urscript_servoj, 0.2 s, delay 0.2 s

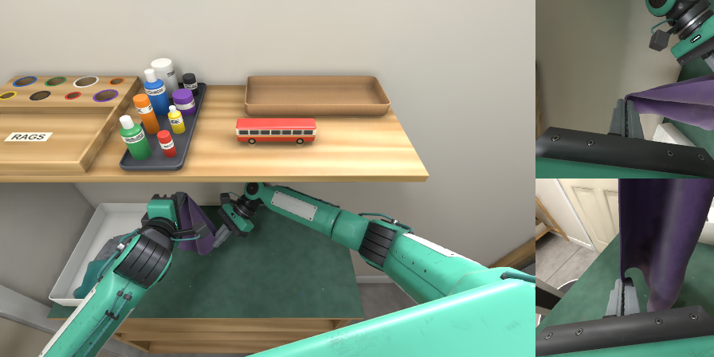R joints 39 15 -59 66 97 -70 -88, 540 43 963, -33 74 -58, 91 41 0, 2. L joints 13 27 -42 128 -13 -62 -48, 560 99 1180, 91 -22 -36, -34 10 -93, 2. Torso joints 901. Base. Camera 132 -19 1689, 64 -16 -75, -24 -97 0
servoj([0.6834, 0.2700, -1.0338, 1.1531, 1.6863, -1.2271, -1.5373]) # right
rq_move(251) # right
servoj([0.2306, 0.4753, -0.7263, 2.2285, -0.2247, -1.0779, -0.8333]) # left
rq_move(251) # left
set_torso([0.901])
set_base([0.000, 0.000, 0.0000])

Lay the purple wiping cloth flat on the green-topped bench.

servoj([0.6688, 0.3511, -1.0454, 1.3031, 1.6161, -1.1719, -1.4310]) # right
rq_move(254) # right
servoj([0.2469, 0.4851, -0.7243, 2.2193, -0.1746, -1.0759, -0.8417]) # left
rq_move(255) # left
